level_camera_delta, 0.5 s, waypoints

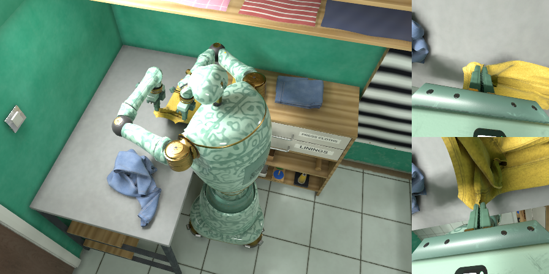R -139 1374 998, -14 98 -14, 37 18 91, 2. L -282 1374 1058, -6 98 -16, 37 18 91, 3. Base. Camera 1501, -2 84 54, 100 2 0

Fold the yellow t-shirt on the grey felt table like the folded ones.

R520470555492500503501 L520470550492500504497 B500500500
